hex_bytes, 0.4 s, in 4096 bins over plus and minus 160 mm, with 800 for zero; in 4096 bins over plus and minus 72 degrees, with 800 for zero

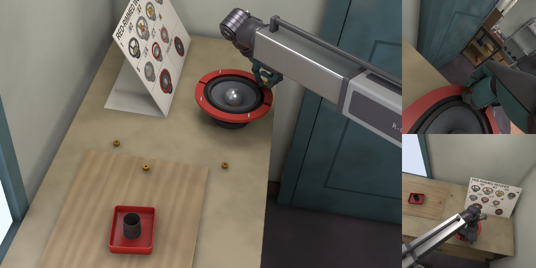R 252 946 1205, 0 100 1, 100 0 2, 10, tips 15 36 122, 23 61 123, 6 59 123, -8 29 64, -17 31 57. Base. Camera 1059, 5 70 72, 100 -7 0

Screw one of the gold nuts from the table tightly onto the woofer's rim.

8037FA7F77FC8068A6DF87F47A181E80882D8018018418188037FD8117F28047F6800800800
